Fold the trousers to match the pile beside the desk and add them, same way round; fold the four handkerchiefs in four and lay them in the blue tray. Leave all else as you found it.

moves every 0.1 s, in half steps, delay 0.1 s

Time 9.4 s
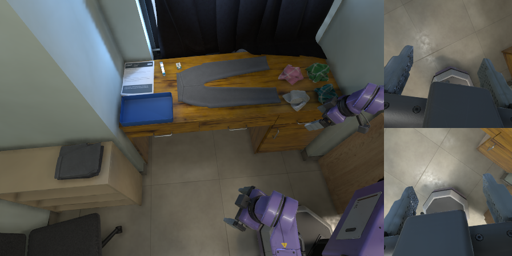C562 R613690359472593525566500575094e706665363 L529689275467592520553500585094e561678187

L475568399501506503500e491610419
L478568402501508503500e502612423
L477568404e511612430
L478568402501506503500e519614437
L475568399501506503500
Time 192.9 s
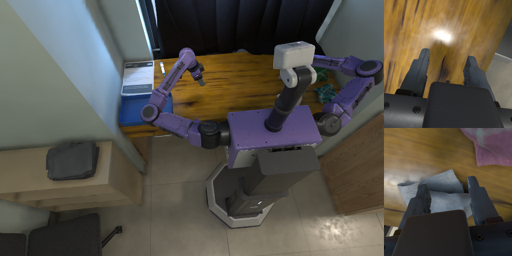C562 R646784476500600499589500546055e685689413 L508751460533594508525500403050e448720386

R499502502500544500500
R501502503500544500500
R501502504501546498500
R501502504501546498500
R499506502500544500500e492494504
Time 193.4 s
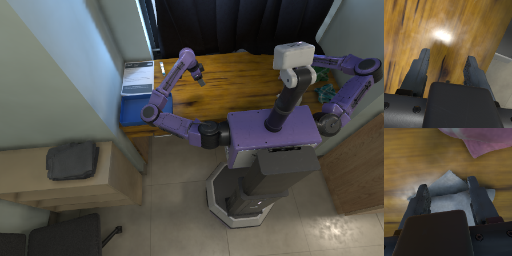C562 R646785476500600500598500518055e684688414 L508751460533594508525500403050e448721386

R499518497502530501500
R501534492
R502544488500504500500
R499546489
R498532493
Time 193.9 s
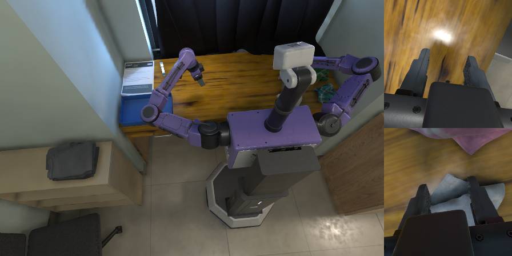C562 R646790475500600500600500497055e682688416 L508751460533594508525500403050e448721386

hold
R501504498
hold
hold
hold
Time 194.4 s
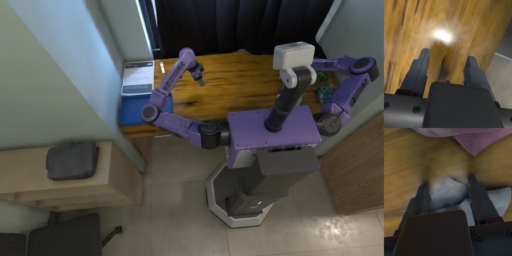C562 R646794474500600500600500497055e682689417 L508751460533594508525500403050e448721386

R500500500
R500502500
R500504500
R500506500
R500506500
R500506500
R500506500
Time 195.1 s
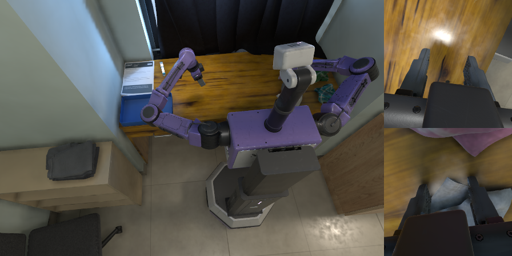C562 R646795474500600500600500497055e681690417 L508751460533594508525500403050e448721386

R500508500
R500506500500500500497
R500506500500500500509
hold
hold
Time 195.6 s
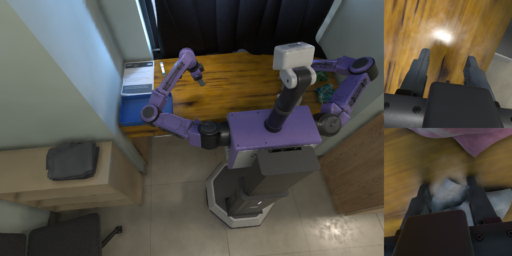C562 R646795474501600500600499497054e681690417 L508751460533594508525500403050e448721386

hold
hold
hold
R500506500499500502490
hold
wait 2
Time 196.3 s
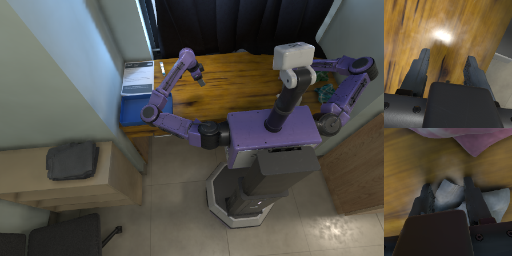C562 R646795474501600500600499497044e681690417 L508751460533594508525500403050e448721386

R500504500
hold
hold
R500506500
hold
hold
R500504500
hold
hold
R500506500
hold
hold
R500504500
hold
hold
R500506500
hold
hold
R500504500
hold
hold
R500506500
hold
hold
R500504500
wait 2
R500506500
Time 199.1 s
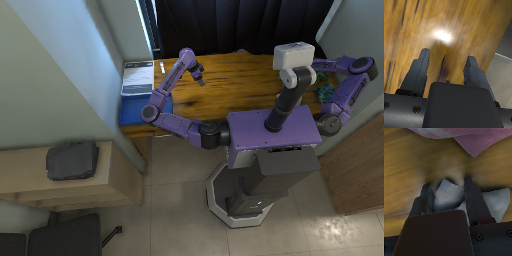C562 R646795474500600499600500497044e681690417 L508751460533594508525500403050e448721386

hold
hold
R500504500
hold
R500506500
hold
hold
R500504500
hold
R500506500
hold
hold
R500504500
hold
R500506500
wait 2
R500504500
R500504500502500501490
R500506500
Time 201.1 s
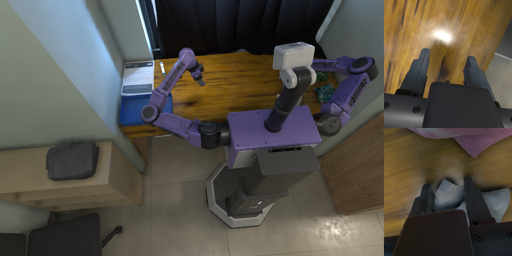C562 R646795475500600500600500497034e681689417 L508751460533594508525500403050e448721386

R500506500502500501497
hold
R500506500499500502500
hold
R498504499499500502490
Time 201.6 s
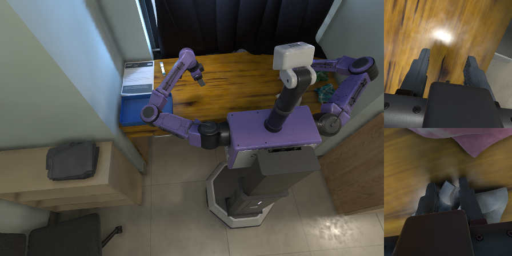C562 R646795475500600500600500497031e681689417 L508751460533594508525500403050e448721386

hold
R498506499
hold
R501506498500500500490
hold
R500506500500500500497
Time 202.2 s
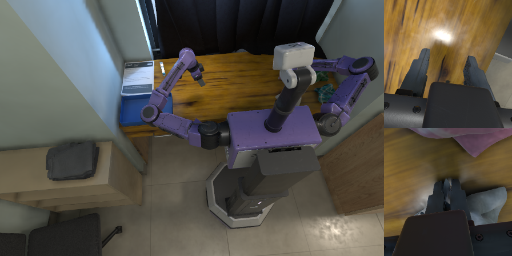C562 R646795474500600500600500497012e681689417 L508751460533594508525500403050e448721386

hold
R500506500500500500495
hold
hold
hold
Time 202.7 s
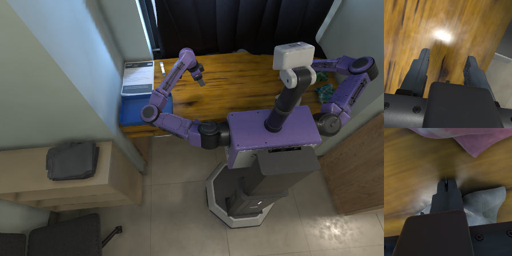C562 R646795475500600500600500498002e681689417 L508751460533594508525500403050e448721386

R501504498
hold
R501506498
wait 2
R494476500504500501500
R487448502508500501500
R482420503515500501500
R478412501515500501500e512456464 L498498499501500498510
R469410504511502499500e503460472 L496500505503502491500
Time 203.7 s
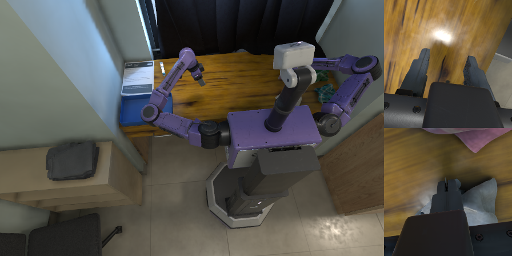C562 R644786475500600506600500497002e682683413 L508751461533594508525500403051e448721386

R457412509508504501500 L494500511504504480500
R448412512506504500500 L492502516504508474500
R442412510504504499500 L492500518505508472500
R442412510504504499500 L492500518505508472500e494502485
R444412511504504499500e470460494 L492498516506508470500e494500487
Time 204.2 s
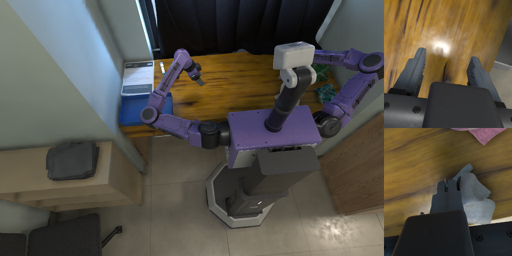C562 R636769476500599512600500495002e680676410 L507751463545589509521499402060e447722384

R444412511506504500500e470464494 L492500516506510470500
R444414511506504500500e468464494 L492500516506510470500
R444412511506506500500e465464492 L492500516508508471500
R444412511506506500500 L492498516507508473500
R442412510504506499500 L499500516504510474500e504506508
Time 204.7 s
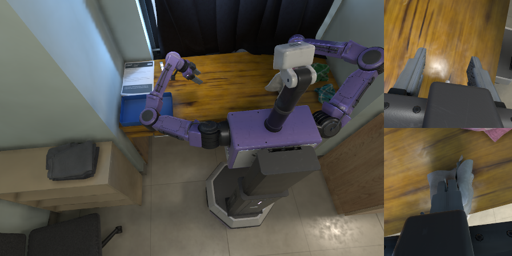C562 R624750479501599516600500492002e673667409 L505750466564576509514499401060e446723382

R437412511504504499500 L509500518501510477500e509506518
R435414512504506499500 L515500520501510479500e513508525
R434414514506506500500 L518500521501510479500e515512526
R434412514506506500500 L517500518501512479500
R435412512506506500500 L517500518501512479500
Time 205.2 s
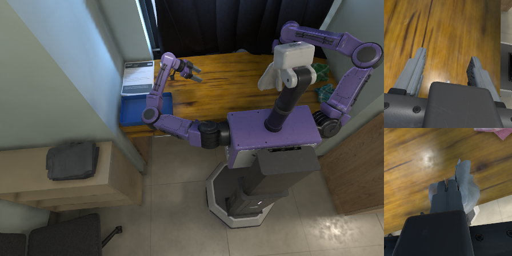C562 R609730481503598520599500487002e660658407 L507751471578563504506499400060e449726387

R435412512506506500500 L517498518502512482500
R435412512506506500500e441482499 L517500518502512482500
R435412512506506500500e440486503 L515500518500512481500
R439418511504504499500 L515500518500510481500
R457442509504504499500 L511500512501506485500
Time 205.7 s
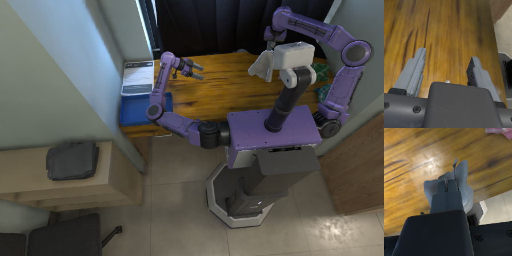C562 R595711484504597524598500483002e647654407 L510750475586551497497500400060e454729394

L506500506
hold
hold
hold
hold
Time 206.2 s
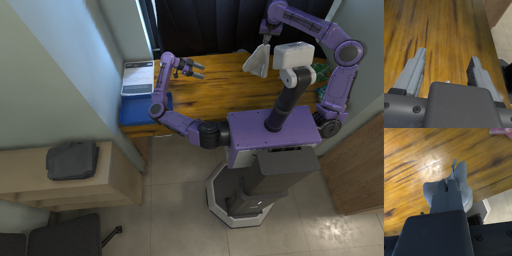C562 R591705485504597525598500481002e643654407 L511750476588547496495501400060e455730395

hold
hold
hold
hold
hold
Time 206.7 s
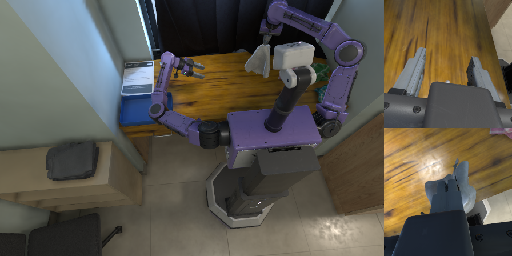C562 R591705485504597525598500481002e644654407 L511750476588547496495500400060e455730395

hold
hold
hold
hold
hold
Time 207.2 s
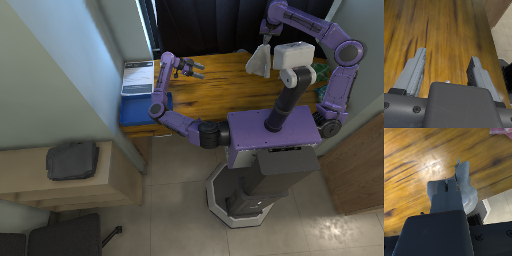C562 R591705485504597525598500481002e644654407 L511750476588547496495500400060e455730395

hold
hold
hold
hold
hold
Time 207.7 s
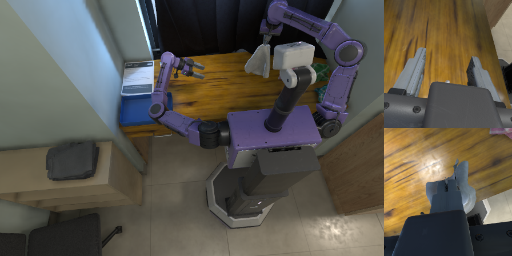C562 R591705485504597525598500481002e644654407 L511750476588547496495500400060e455730395

hold
hold
hold
hold
hold
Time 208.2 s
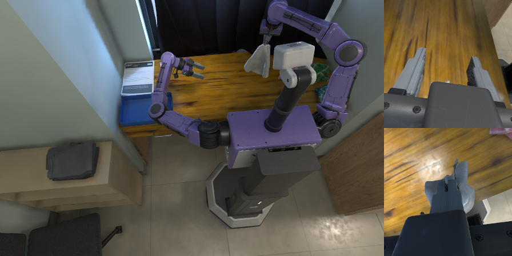C562 R591705485504597525598500481002e644654407 L511750476588547496495500400060e455730395

hold
hold
hold
hold
hold
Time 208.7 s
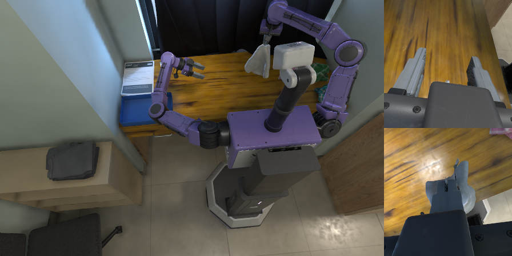C562 R591705485504597525598500481002e644654407 L511750476588547496495500400060e455730395

hold
hold
hold
hold
hold
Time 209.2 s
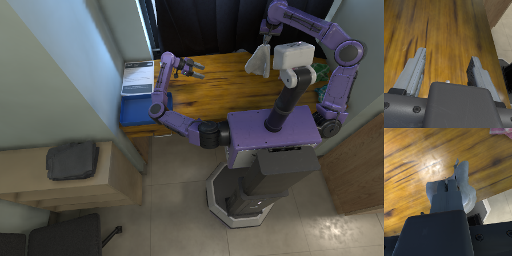C562 R591705485504597525598500481002e644654407 L511750476588547496495500400060e455730395

hold
hold
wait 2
R500494500513500498500
R500488500529500495500
R500484500540500492500
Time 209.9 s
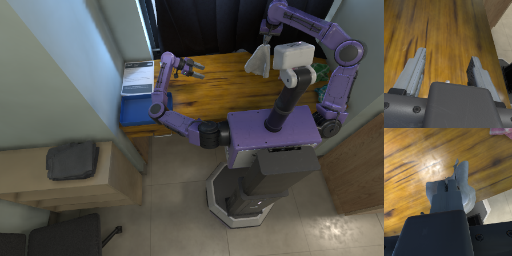C562 R591705485505596527598500481002e644653407 L511751476588547496495500400060e455730395

R498480499543498491500
R498480499543498491500e505474453
R499482502543500491500e509480459
R500482500543500491500e515486467
R500480500542500493500e515490473
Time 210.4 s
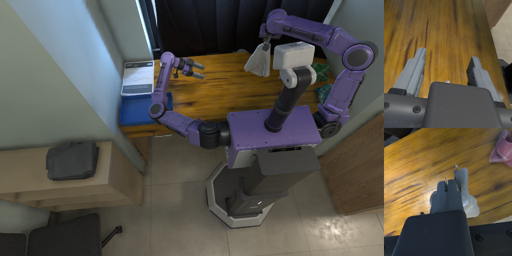C562 R591701485511581557598500482002e646647395 L511750476588547496495500400060e455730395

R499478497542500493500e514492477
R499478497542500493500e509494480
R499480497543500491500e506494483
R499480497540500492500e504496487
R499484497529500495500e503498492
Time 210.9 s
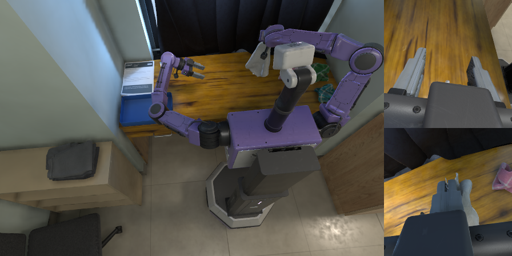C562 R591697485514561578598500482002e648646392 L511751476588547496495500400060e455730395

R498490499516500497500
hold
R500500500
hold
hold
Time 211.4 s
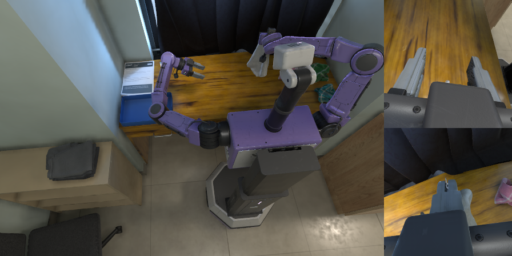C562 R591695485515550585598500482002e648645391 L511751476588547496495500400060e455730395

hold
hold
hold
hold
R501606503e510530564
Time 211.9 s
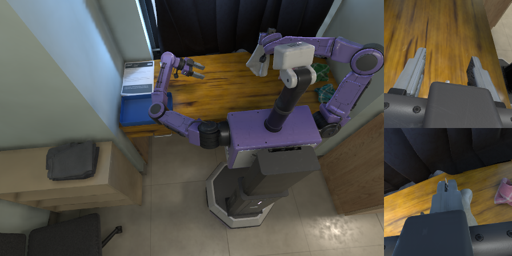C562 R591695484515550585598500482002e648645391 L511750476588547496495500400060e455730395

R501696503e490548600
R500694500e482546591
R500594500
R497428497e524492478
R498312493e557488460
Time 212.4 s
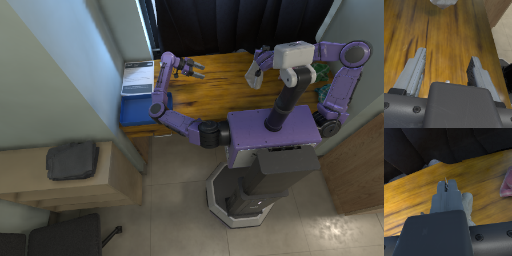C562 R591722485516550585598500482002e646652404 L511751476588547496495500400060e455730395

R502316494e556494466
R505412497e531502489
R503574505e492512525
R498686506e462524557
R498682499e458526556
